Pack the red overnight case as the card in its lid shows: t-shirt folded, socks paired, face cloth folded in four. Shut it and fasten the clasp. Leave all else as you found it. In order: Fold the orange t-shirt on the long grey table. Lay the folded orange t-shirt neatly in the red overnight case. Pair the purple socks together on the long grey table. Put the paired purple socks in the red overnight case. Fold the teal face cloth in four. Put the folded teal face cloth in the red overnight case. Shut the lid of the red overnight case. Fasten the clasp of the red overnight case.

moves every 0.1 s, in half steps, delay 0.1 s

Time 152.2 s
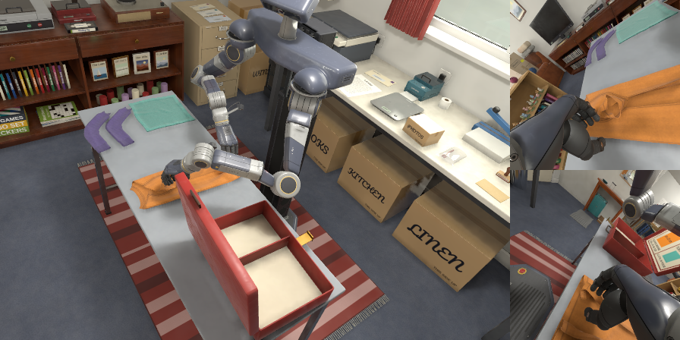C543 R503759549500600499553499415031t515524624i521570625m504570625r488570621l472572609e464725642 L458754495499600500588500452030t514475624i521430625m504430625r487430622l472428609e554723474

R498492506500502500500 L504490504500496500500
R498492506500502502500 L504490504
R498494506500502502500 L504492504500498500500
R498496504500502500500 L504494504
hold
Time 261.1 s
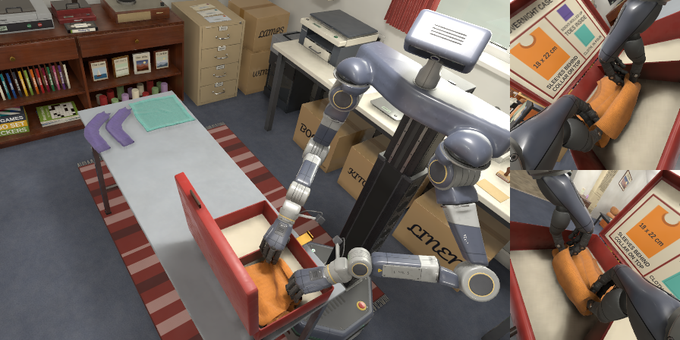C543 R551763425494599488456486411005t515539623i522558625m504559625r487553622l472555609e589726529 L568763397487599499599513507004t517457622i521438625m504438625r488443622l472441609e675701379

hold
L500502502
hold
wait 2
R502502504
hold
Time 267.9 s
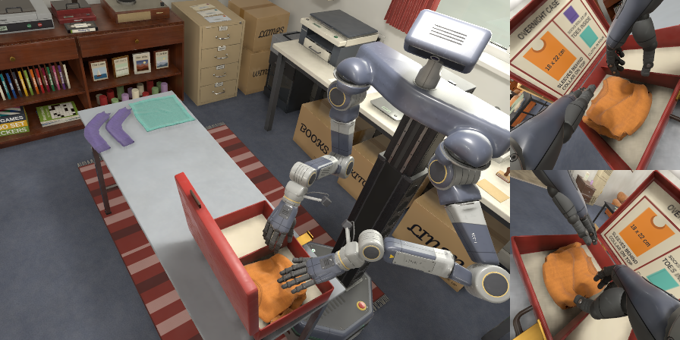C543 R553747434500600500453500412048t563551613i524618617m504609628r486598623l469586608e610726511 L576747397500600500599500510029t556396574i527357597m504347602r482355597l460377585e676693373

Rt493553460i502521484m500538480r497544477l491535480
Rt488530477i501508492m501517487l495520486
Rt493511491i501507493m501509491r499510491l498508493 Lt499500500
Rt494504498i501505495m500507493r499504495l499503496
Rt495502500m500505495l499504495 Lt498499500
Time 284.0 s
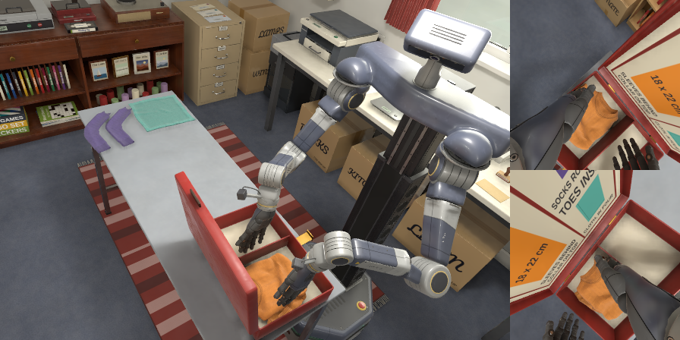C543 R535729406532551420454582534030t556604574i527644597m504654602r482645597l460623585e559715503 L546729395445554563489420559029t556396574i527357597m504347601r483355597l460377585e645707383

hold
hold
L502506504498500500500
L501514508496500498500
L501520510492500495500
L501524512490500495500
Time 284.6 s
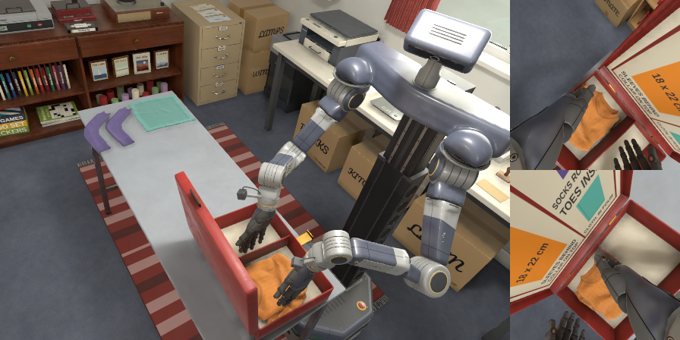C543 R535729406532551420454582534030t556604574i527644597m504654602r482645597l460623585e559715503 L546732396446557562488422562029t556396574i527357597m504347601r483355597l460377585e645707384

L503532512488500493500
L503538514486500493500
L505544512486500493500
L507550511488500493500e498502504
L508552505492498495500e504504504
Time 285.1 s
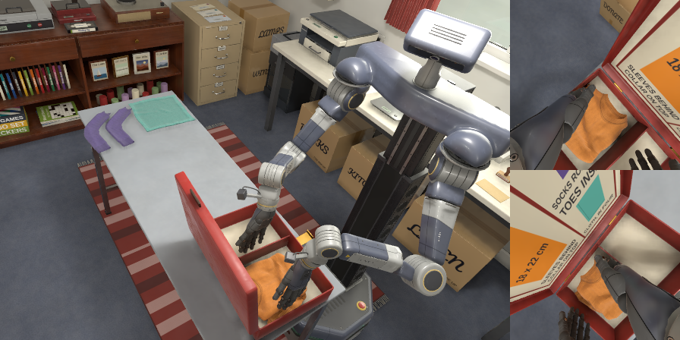C543 R535729406532551420454582534030t556604574i527644597m504654602r482645597l460623585e559715503 L547743398450567555483430570029t556396574i527357597m504347601r483355597l460377585e644709386

L510552501496498498500
L508548503
L506544502
L506536502498500500500
L504528502
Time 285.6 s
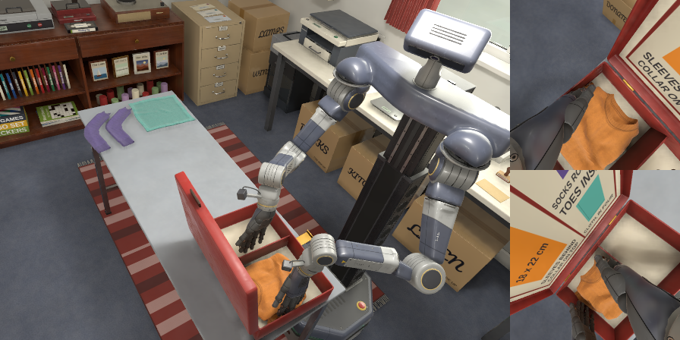C543 R535729406532551420454582534030t556604574i527644597m504654602r482645597l460623585e559715503 L548755398450569553482432571029t556396574i527357597m504347601r483355597l460377585e647712390

L504524502
L502518502
L502510502
hold
hold
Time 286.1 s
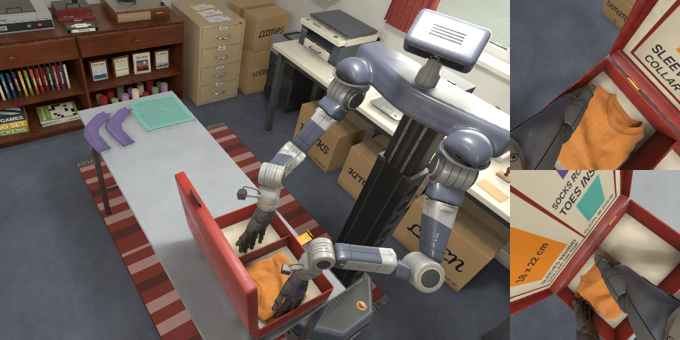C543 R535729406532551420454582534030t556604574i527644597m504654602r482645597l460623585e559715503 L549759399451569553482432571029t556396574i527357597m504347601r483355597l460377585e648713391

Lm500500501
hold
hold
L502504502
L502506500
L502506500
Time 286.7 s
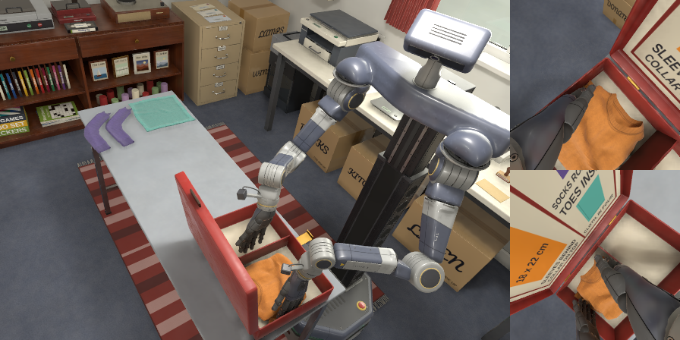C543 R535729406532551420454582534030t556604574i527644597m504654602r482645597l460623585e559715503 L549759399451569553482432571029t556396574i527357597m504346602r483355597l460377585e648714391

L500504502
L500504502
Lm500500499
hold
hold
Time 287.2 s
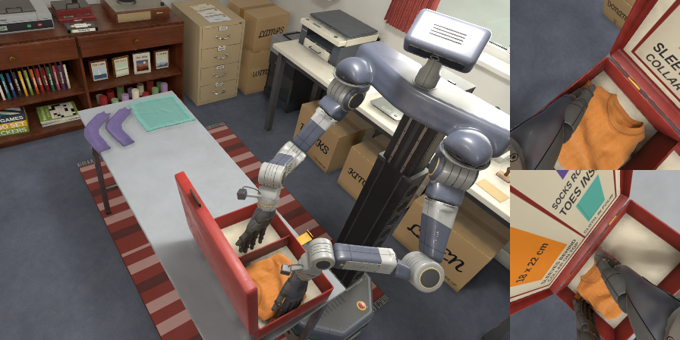C543 R535729406532551420454582534030t556604574i527644597m504654602r482645597l460623585e559715503 L549759399451569553482433572029t556396574i527357597m505347602r483355597l460377585e647714391

hold
L502500502502500500500
L500498504504500502500
L500498504506500504500m499501501e501496492
L500498504508500505500e503496492
L500496504508500505500
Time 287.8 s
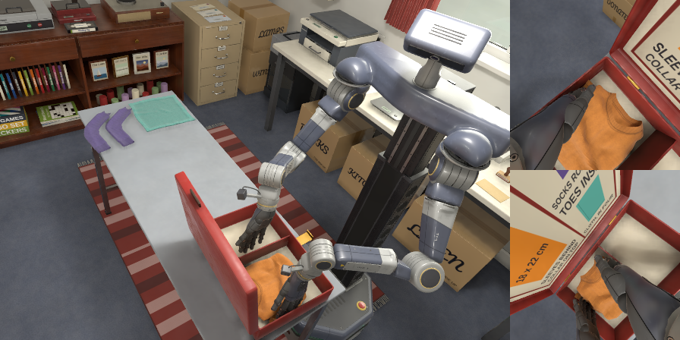C543 R535729406532551420454582534030t556604574i527644597m504654602r482645597l460623585e559715502 L548759399449567555483430570029t556396574i527357597m505346601r483355597l460377585e648713391

L498496504508500505500
L500496502510500507500
L500494502512500507500m500501502
L502494502514500507500
L502494502514500507500
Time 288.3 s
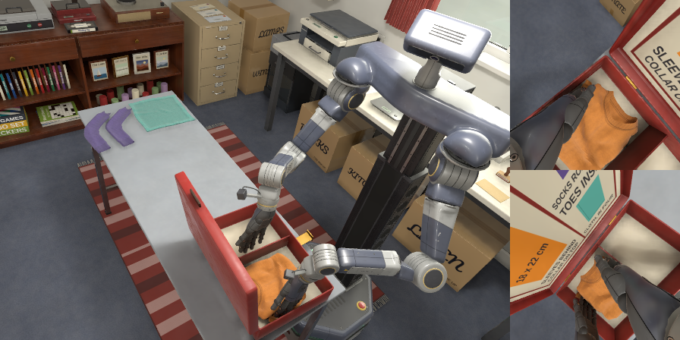C543 R535729406532551420454582534030t556604574i527644597m504654602r482645597l460623585e559715502 L548757400446559560487424563029t556396574i527357597m504346601r483355597l460377585e650715392

L502494500513500509500
L502494500515502509500
L502494500515500509500m499501501
L502494500513500509500
L502496500513500509500
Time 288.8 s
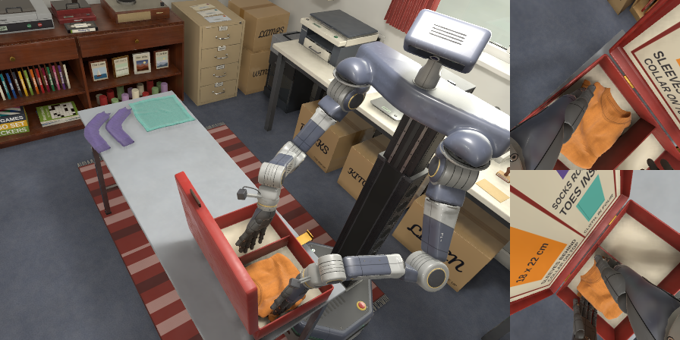C543 R535729406532551420454582534030t556604574i527644597m504654602r482645597l460623585e559715502 L548754399442547567493415553029t556396574i527357597m505347602r483355597l460377585e653716394

L502496500512500507500
L502498500510500507500
L500498500510500505500
L500498500508500505500m499500500
L500500502506500504500
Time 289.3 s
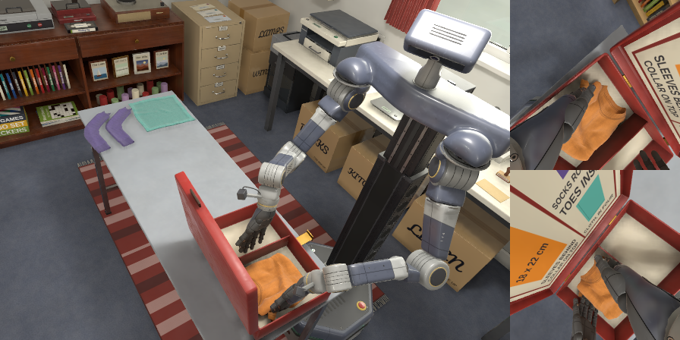C543 R535729406532551420454582534030t556604574i527644597m504654602r482645597l460623585e559715502 L548752399440537571498410545029t556396574i527357597m504347603r483355597l460377585e655717396

L502500500506500504500
L502500502506500502500
L502502502
hold
hold
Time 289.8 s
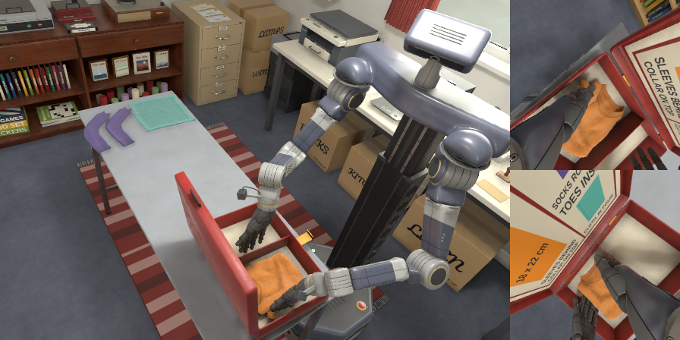C543 R535729406532551420454582534030t556604574i527644597m504654602r482645597l460623585e559715502 L548752399439533572500409541029t556396574i527357597m504347603r483355597l460377585e655717396

L498500506504500502500m500499499
L497500508508500505500
L498500506
hold
hold
Lm499501500
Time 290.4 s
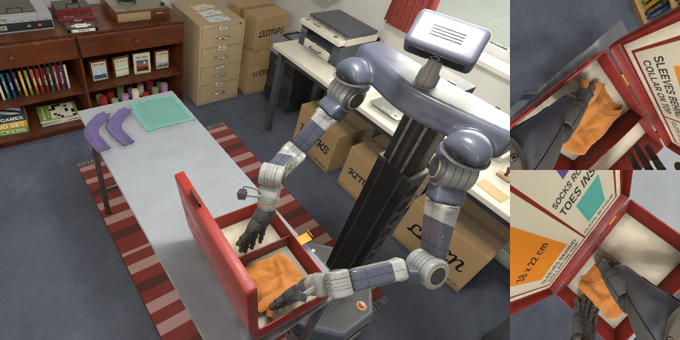C543 R535729406532551420454582534030t556604574i527644597m504654602r482645597l460623585e559715502 L548751399439530573501408539029t556396574i527357597m505346601r483355597l460377585e655718397

hold
L502500502m499501500
L502494502
L502490502
L502486500m500500501e501492486
L502482498
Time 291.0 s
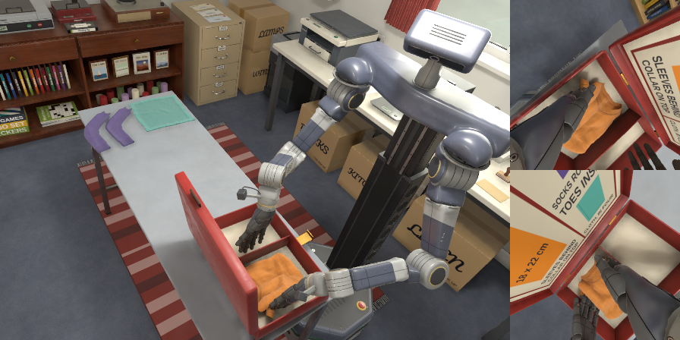C543 R535729406532551420454582534030t556604574i527644597m504654602r482645597l460623585e559715502 L548750400439529573502408538029t556396574i527357597m504347602r483355597l460377585e655717396

L505478492498500500500
L507474490496500498500
L509470491496500498500
L507464490494500498500
L505460490490500495500m500499499
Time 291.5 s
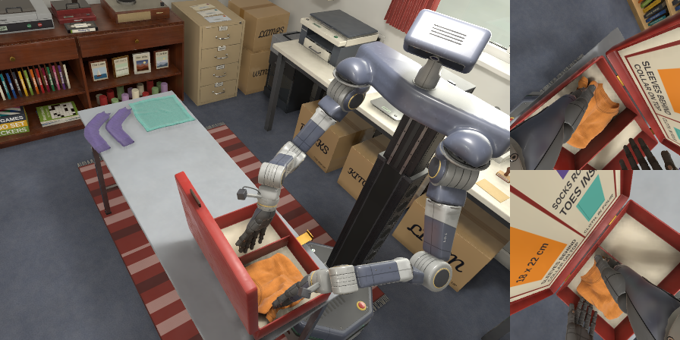C543 R535729406532551420454582534030t556604574i527644597m504654602r482645597l460623585e559715502 L549742397439532572500409541029t556396574i527357597m504347602r483355597l460377585e656715393

L502460496490500493500
L500462498490500493500
L498464502490502495500
L496468502490502495500e482474469
L496474502492500495500e484474471
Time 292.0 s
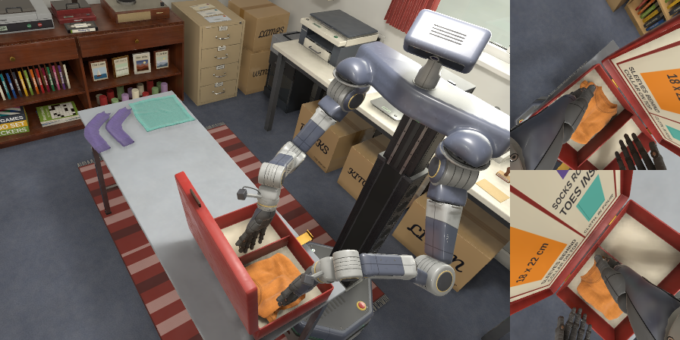C543 R535729406532551420454582534030t556604574i527644597m504654602r482645597l460623585e559715502 L549732396441542569495413549029t556396574i527357597m504346601r483355597l460377585e652710386

L498478504492500495500
L498482504494500498500
L498486502496500498500
L498492502
L500496502498500500500
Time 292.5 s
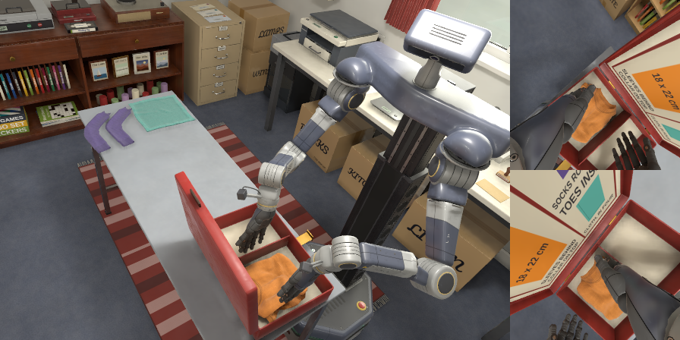C543 R535729406532551420454582534030t556604574i527644597m504654602r482645597l460623585e559715503 L548727396443548566492416554029t556396574i527357597m504346601r483355597l460377585e649707382

hold
hold
hold
L498508502498500498500
L494514504496500498500
L492518505494500498500
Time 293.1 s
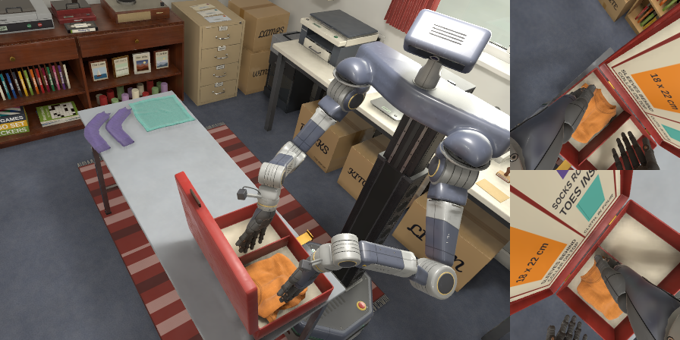C543 R535729406532551420454582534030t556604574i527644597m504654602r482645597l460623585e559715503 L548727395443549566491417555029t556396574i527357597m504346601r483355597l460377585e648706382

L492522505492500495500
L490526503488500493500
L488532503486500493500
L486538503485500491500
L486544501485500491500
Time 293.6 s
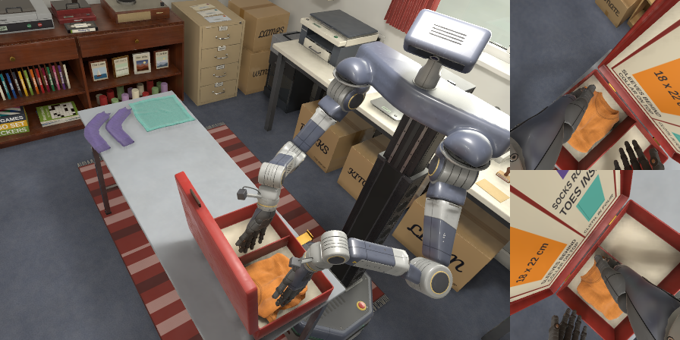C543 R535729406532551420454582534030t556604574i527644597m504654602r482645597l460623585e559715503 L545735396446558561487423563029t556396574i527357597m504346601r483355597l460377585e644706382

L488548497486500493500e480492497
L492550495490500493500e486496499
L494548496492500495500e490500503
L496548498494500498500e492502505
L496544496496498498500
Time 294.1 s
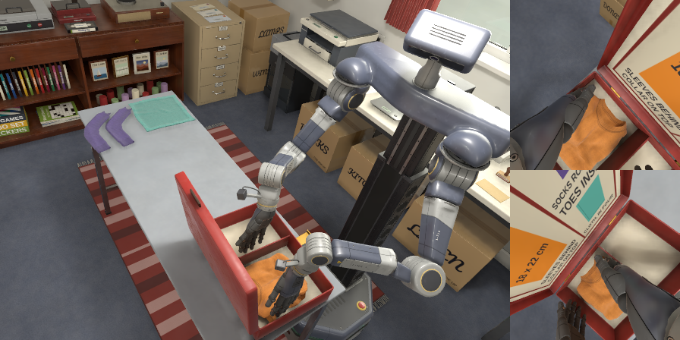C543 R535729406532551420454582534030t556604574i527644597m504654602r482645597l460623585e559715502 L542748395451568555483431570029t556396574i527357597m504346601r483355597l460377585e640706383

L498540498
L500532500498500500500
L502526502
L502522502
L500516502
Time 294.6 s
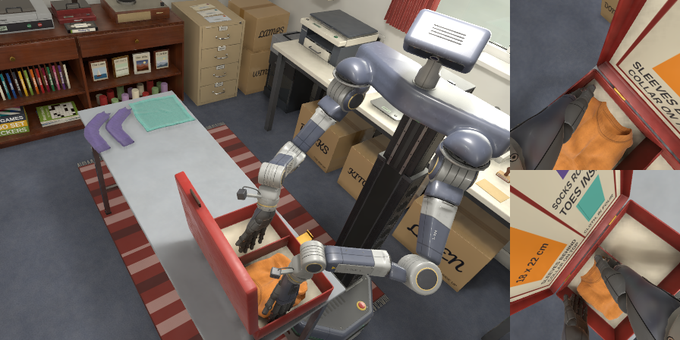C543 R535729406532551420454582534030t556604574i527644597m504654602r482645597l460623585e559715503 L541757394451569554482432571029t556396574i527357597m504346601r483355597l460377585e640708385

L500510500
L502504500
hold
hold
L500500502502500502500
